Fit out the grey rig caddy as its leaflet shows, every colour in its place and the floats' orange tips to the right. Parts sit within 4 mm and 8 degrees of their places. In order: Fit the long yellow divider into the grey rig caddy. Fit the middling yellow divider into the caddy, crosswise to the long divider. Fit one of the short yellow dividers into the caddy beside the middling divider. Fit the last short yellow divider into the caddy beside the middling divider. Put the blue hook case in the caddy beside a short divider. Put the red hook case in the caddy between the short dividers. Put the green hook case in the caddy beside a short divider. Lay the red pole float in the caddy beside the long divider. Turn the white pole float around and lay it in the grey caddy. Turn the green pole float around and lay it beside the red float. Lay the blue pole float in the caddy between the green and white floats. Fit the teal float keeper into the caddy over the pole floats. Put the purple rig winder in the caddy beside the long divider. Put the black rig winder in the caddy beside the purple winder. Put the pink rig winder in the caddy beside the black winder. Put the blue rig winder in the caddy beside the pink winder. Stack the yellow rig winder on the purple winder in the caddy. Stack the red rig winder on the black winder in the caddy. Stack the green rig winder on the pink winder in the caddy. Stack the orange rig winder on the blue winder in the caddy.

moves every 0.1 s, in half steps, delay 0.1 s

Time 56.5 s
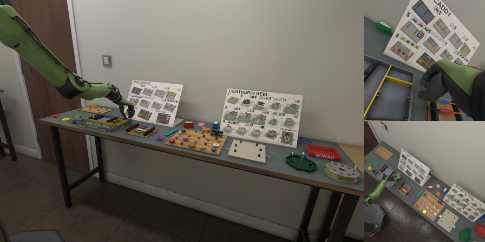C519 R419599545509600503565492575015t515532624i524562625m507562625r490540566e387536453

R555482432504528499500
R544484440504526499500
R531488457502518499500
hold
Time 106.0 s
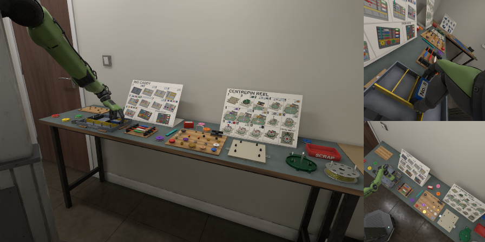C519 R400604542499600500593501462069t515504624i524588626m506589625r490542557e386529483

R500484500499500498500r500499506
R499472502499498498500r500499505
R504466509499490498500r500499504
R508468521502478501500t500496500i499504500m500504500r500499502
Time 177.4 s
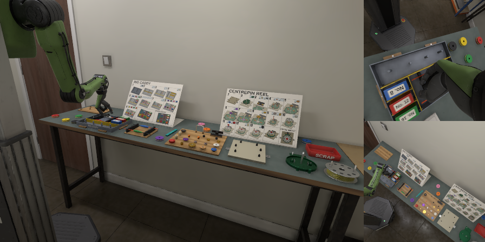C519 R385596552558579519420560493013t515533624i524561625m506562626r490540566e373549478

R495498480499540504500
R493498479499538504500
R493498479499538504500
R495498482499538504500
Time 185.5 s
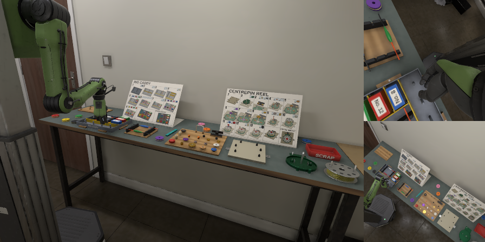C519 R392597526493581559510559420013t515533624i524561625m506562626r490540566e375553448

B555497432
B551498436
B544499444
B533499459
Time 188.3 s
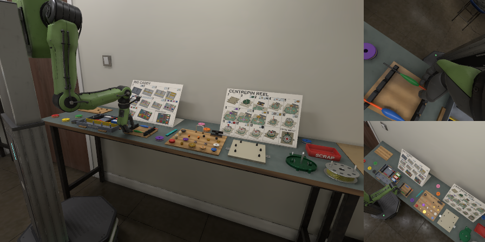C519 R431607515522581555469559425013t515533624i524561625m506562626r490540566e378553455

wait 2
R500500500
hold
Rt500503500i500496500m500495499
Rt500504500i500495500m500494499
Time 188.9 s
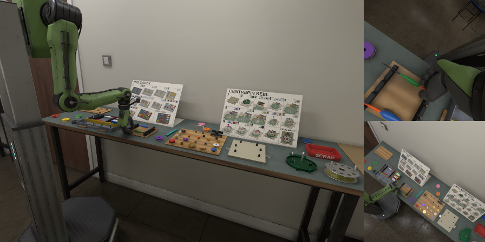C519 R431608515522581555469559425013t515533624i524561625m506562626r490540566e378553455

Rt500504500i500495500m500495500
Rt500504500i500495500m500496500
Rt500504500i500495500m500496500
Rt500504500i500495500m500495500
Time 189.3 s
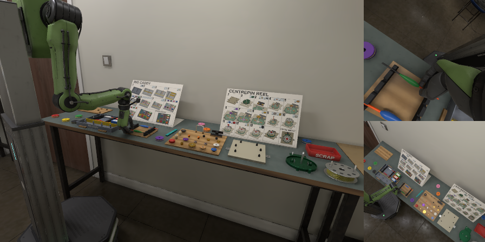C519 R431608515522581555469559425002t515537624i524555626m506555625r490540566e378553455

Rt500502499i499499499m500499499
Rt500505498i499498498m500499498r500500498
R499498502i499499499r500500497
R500488500t501506498i499496499m500497499
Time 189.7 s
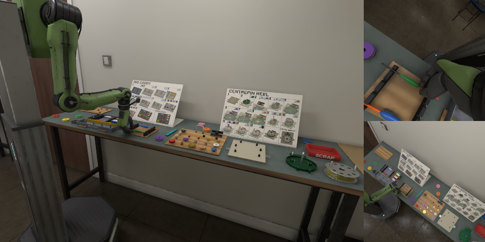C519 R431608515522581555469559425001t515538624i524554625m507554625r490540565e378553455

R500478500500498500500r500500497
R503472503501492498500
R510472507501484496500
R516478509502474494500m499497499r500501498
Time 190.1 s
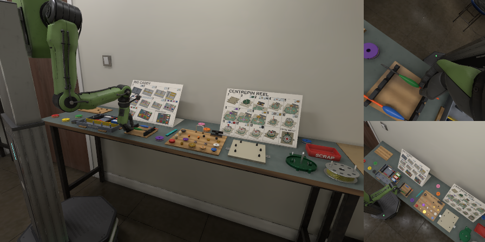C519 R431604515521580556472559425000t515538624i524553625m507554625r490540561e379553455

R520486510502466494500
R520490510500462492500
R520492510500462492500
R518494509500462492500
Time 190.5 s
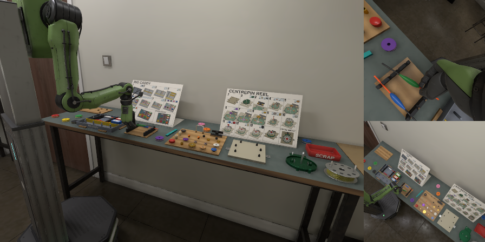C519 R435601517511579560494561421000t515538624i524553625m506553625r490541560e381553455

R518496509500464492500
R519496507498464491500
R519496507498464491500
R519496507498462491500
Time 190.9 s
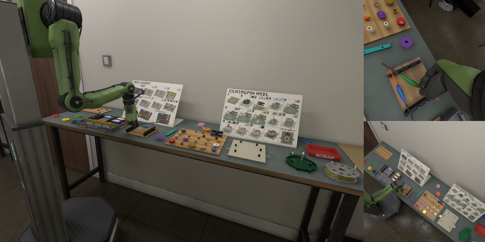C519 R438600519499579561518560422000t515538624i524553625m506553625r490541560e384553455

R519496506498462491500
R519496506496464491500
R517496505496464491500
R517496505496464491500
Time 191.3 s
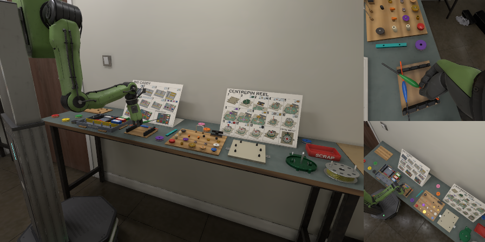C519 R441599520488581558541557429000t515538624i524553625m506553625r490541560e388553454

R518498503496464491500
R518498503496464491500
R518498501495464490500
R518498501495464490500t500506499i500497499
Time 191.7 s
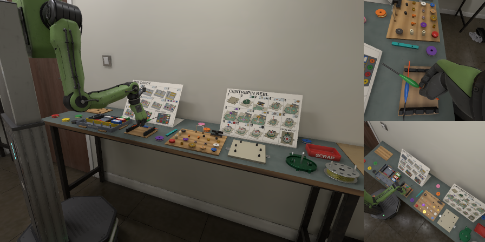C519 R445599521479583552562552441000t515538624i524553625m506553625r490541560e391553454

R518498501495464490500
R518498501493464490500
R519496499493464490500
R519498499493464490500
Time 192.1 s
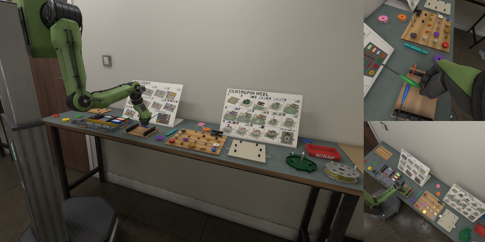C519 R448599521473587541578545457000t515538625i524553625m506554625r490541560e394552453

R519498499493464490500
R521498498491464489500
R521498498491464489500
R521498498491466489500
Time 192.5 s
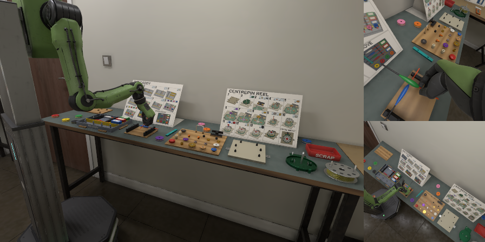C519 R452598520471591529590536476000t515538625i524553625m506554625r490541560e397552453

R520498495491466489500
R522496496491466487500
R523496494489466488500
R523496494489466488500
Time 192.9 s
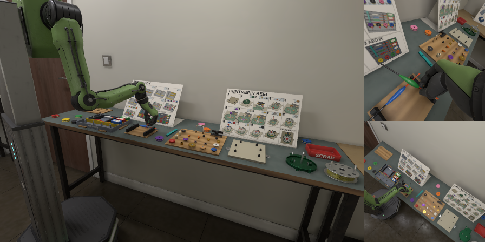C519 R457598519473595516596528497000t515538625i524553625m506554625r490541560e400551453

R524498495489466488500
R524498495489466488500
R523496494489468488500
R518496495490474491500
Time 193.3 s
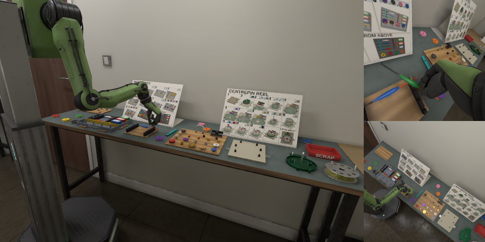C519 R462598517479598501596521519000t515538625i524553625m506554625r490541560e403551452

R516498496492480491500
R509498498495488494500
hold
R500500500500500500500
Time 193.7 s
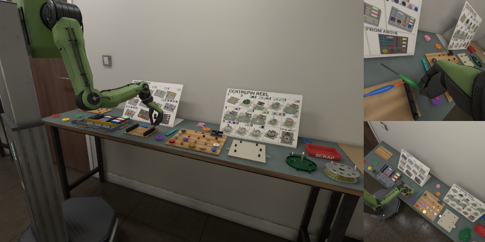C519 R465597516484598495594517530000t515538625i524553625m506554625r490541560e405550452

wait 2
B498500505
B495500514
B491500525
R498498501 B488500536
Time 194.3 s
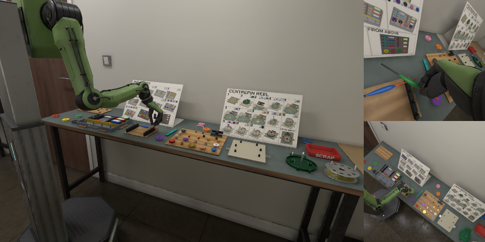C519 R464598517483598494593518531000t515538625i524553625m506554625r490541560e405550452

B485499546
B482499555
B479499562
B476498569
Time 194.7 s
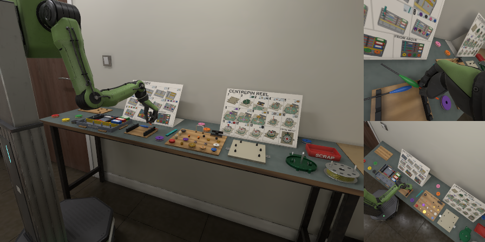C519 R454597527484598492589518542000t515538625i524553625m506554625r490541560e404550456

R498498499 B474498576
B473498580
R499500502 B472498582
B471498585
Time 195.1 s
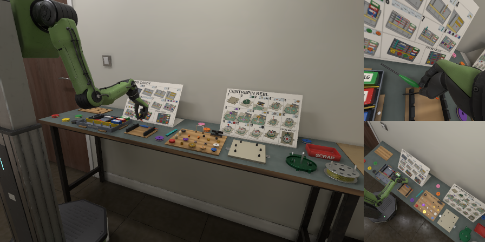C519 R435597541486598489578518560000t515538625i524553625m506554625r490541560e401550461

B470498586
B470498586
B471498584
B473498581
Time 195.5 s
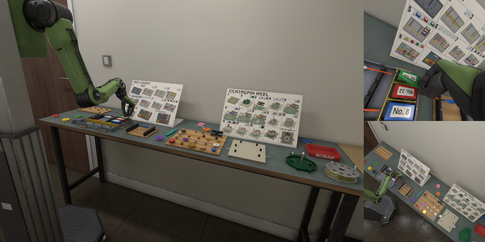C519 R411597552489598486562518577000t515538625i524553625m506554625r490541560e397550466

B475498576
B476498570
B478498562
B481499554
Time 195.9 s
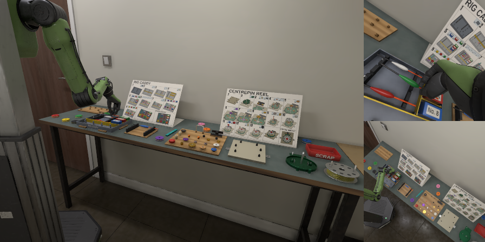C519 R387597557492598484543518588000t515538625i524553625m506554625r490541560e392550469

R501500498 B484499545
B487499537
B491499527
R500500500 B495499516
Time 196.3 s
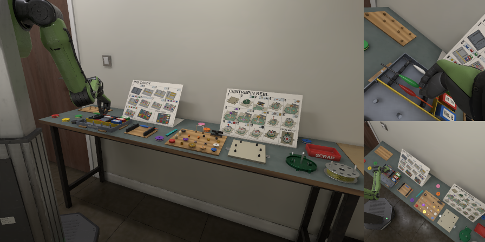C519 R372597556495598483531518593000t515538625i524553625m506554625r490541560e389550471

hold
hold
R500500500
R500500500
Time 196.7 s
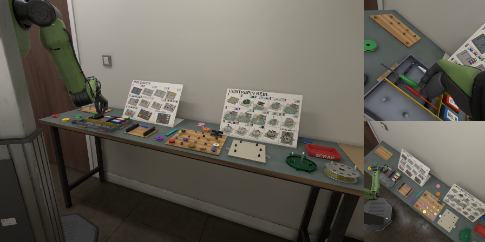C519 R368597556495598483528518594000t515538625i524553625m506554625r490541560e388550471

Rt501507498
hold
hold
R513510504498504499500 B500500500
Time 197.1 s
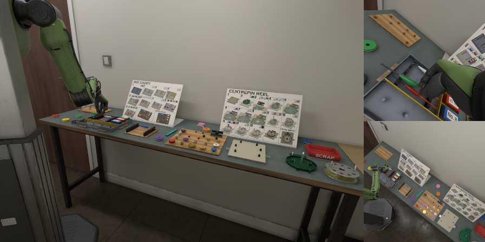C519 R369597556495598483528518594000t515539625i524553625m506554625r490541560e388550471

R527520508497510497500
R535524510497512497500
R532520511497510497500
R528516510497508497500
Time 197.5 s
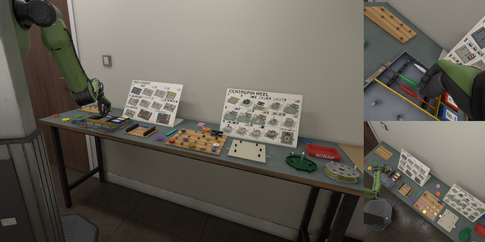C519 R374601558495598482534519592000t515539625i524553625m506554625r490541560e390550472

R525514507497508497500
R515516504
R508518502498502499500
R502518501
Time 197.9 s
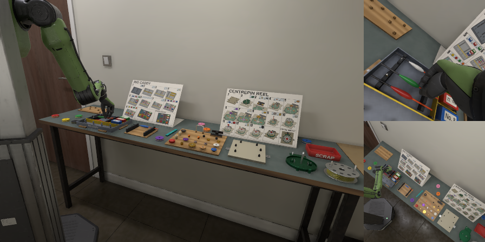C519 R378604559496598480539520590000t515539625i524553625m506554625r490541560e391549475

R500514500
R500514500
R500512500500500500500
hold
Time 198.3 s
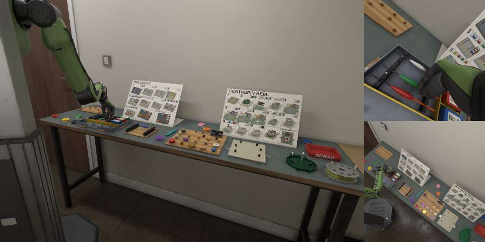C519 R378608559496598479539521590000t515539625i524553625m506554625r490541560e390549475

hold
R500500500
hold
Rt501505498i499498499m500498499
Rt500502500i500499500m500499500
Rt500499500i500501500m500501500
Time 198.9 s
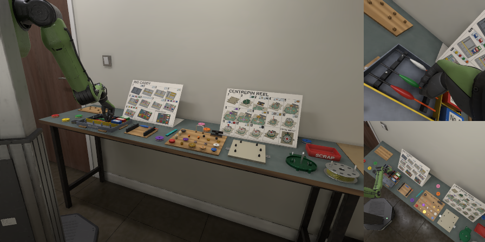C519 R378608559496598479539521590000t515539625i524553625m506554625r490541560e390549475

Rt500498500i500502500m500502500
Rt500497500i500504500m500504500
Rt500496500i500505500m500504500
Rm500504500r500499503
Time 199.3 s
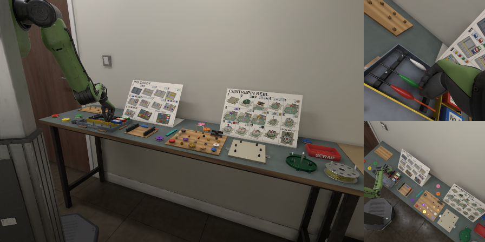C519 R378608559496598479539521590004t515536625i524555625m506556626r490541560e390549475

Rr500499505
hold
Rr500500503
R498498499r500500502
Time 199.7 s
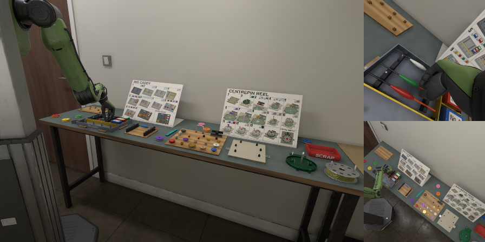C519 R378608559496598479539521590011t515533625i524559626m506560626r490540564e390549475

R499486502
R501470504502500499500
R512446508504500495500t500501500
R526430505505502491500t500499500i499502500m500501500
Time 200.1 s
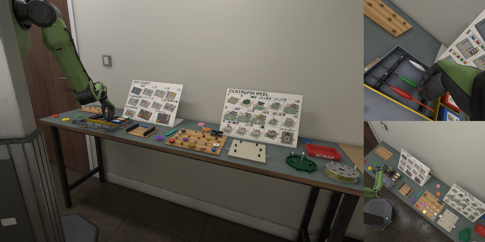C519 R378605560496598480539520590011t515533625i524559626m506560626r490540566e391549475

R553432503508502486500
R578448495509504482500
R596468490510502480500
R603480488512500481500
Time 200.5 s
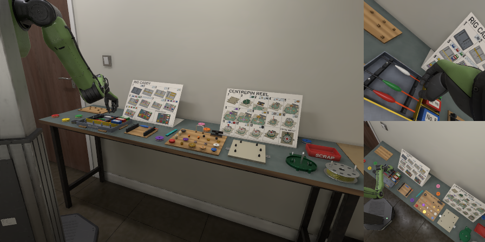C519 R388593560505599485542512590013t515532625i523561626m506561626r490540566e400546475

R604490484514496481500
R605492482514492481500
R606496478513488483500
R606500478513482485500
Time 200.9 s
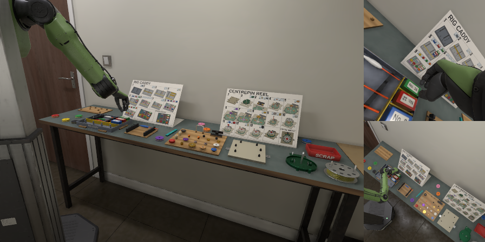C519 R410590558518598494540498591013t515532625i523561626m506561626r490540566e418536468

R603504473513474489500
R598508470509470496500
R585516466507468506500
R568526465502472515500
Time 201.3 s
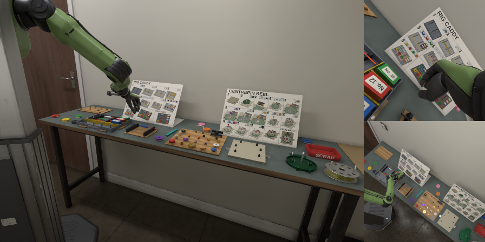C519 R431591553526596506524487596014t515532625i523561626m506561626r490540566e437517462

R541534474504486524500
R518540488509502527500
R502536501510512524500
R494528505508512517500
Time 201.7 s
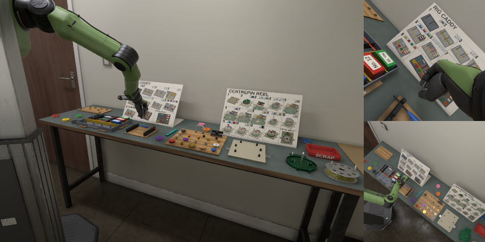C519 R440597548511599512516486598014t515532625i523561626m506561626r490540566e443508461

hold
R497506503501502502500
hold
hold
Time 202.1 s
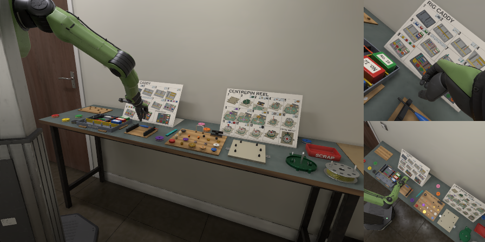C519 R439601549504599515522484596014t515532625i523561626m506561626r490540566e440513460

B500500499
B500500489
B500500471
R501500498 B500500453
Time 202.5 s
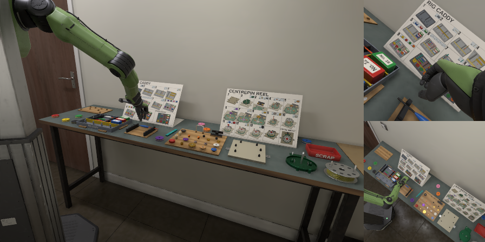C519 R440601548504599515523484596014t515532625i523561626m506561626r490540566e440513459

R503500497 B500500446
B500500452
B500500469
hold
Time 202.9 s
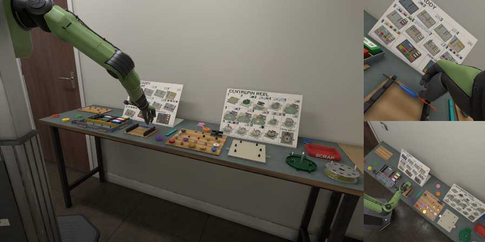C519 R455601532506599515535484592014t515532625i523561626m506561626r490540566e443513444

R494498505
hold
hold
hold
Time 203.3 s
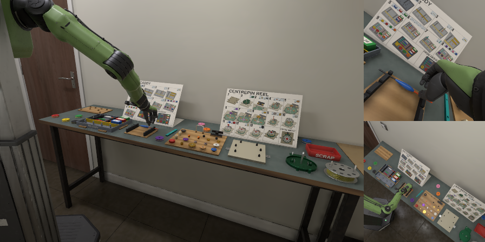C519 R457601530506599514537484591014t515532625i523561626m506561626r490540566e443513442

R501500498
hold
hold
R498512499
